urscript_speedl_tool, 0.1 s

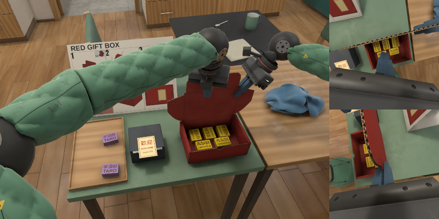R 243 583 666, -57 82 -9, -16 0 99, 3. L 127 529 602, 9 96 25, 96 -2 -29, 0. Base. Camera 1566, -1 71 71, 100 2 0

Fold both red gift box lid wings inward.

speedl(in_tool([0.006, -0.003, 0.000, 0.00, 0.00, 0.00]), a=5) # right
rq_move(255) # right
speedl(in_tool([0.096, 0.027, -0.162, -0.20, 0.06, 0.69]), a=5) # left
rq_move(255) # left
set_base([0.000, 0.000, 0.00])
